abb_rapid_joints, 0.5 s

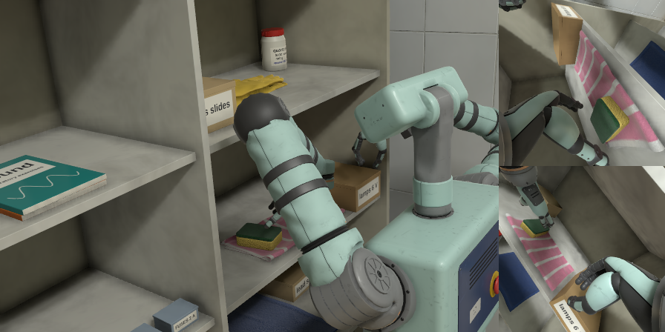R joints -19 92 62 139 124 -96 67, 302 -328 149, 15 -2 -99, 97 18 14, 22, tips 13 22 104, 18 57 105, 3 57 105. L joints 144 24 -112 113 -130 57 -138, 418 -82 80, 60 36 -71, -45 89 6, 81, tips 13 9 103, 18 -84 106, 3 -88 105. Torso joints 344. Camera -368 926 684, 60 -72 -35, -78 -62 -8
T_ROB_R: MoveAbsJ [-18.7,91.6,62.4,139.1,124.1,-96.3,67.1], vmax, fine, tool0;
T_ROB_R: g_MoveTo 21.8;
T_ROB_R: Set_thumb [12.6,22.2,104.4];
T_ROB_R: Set_index [17.6,56.7,105.2];
T_ROB_R: Set_middle [3.5,56.5,105.2];
T_ROB_L: MoveAbsJ [143.6,24.0,-112.0,113.0,-129.6,57.0,-137.8], vmax, fine, tool0;
T_ROB_L: g_MoveTo 80.6;
T_ROB_L: Set_thumb [12.8,8.9,103.5];
T_ROB_L: Set_index [17.6,-84.4,105.7];
T_ROB_L: Set_middle [3.1,-88.4,105.1];
Set_torso [344.5];

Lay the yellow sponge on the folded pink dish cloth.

T_ROB_R: MoveAbsJ [-18.7,91.6,62.2,139.0,124.0,-96.2,66.9], vmax, fine, tool0;
T_ROB_R: g_MoveTo 22.5;
T_ROB_R: Set_thumb [12.7,21.9,104.7];
T_ROB_R: Set_index [17.4,56.8,105.4];
T_ROB_R: Set_middle [3.5,56.4,105.1];
T_ROB_L: MoveAbsJ [149.2,33.3,-104.1,121.9,-117.9,60.5,-135.0], vmax, fine, tool0;
T_ROB_L: Set_thumb [12.7,8.9,103.4];
T_ROB_L: Set_index [17.7,-87.8,104.3];
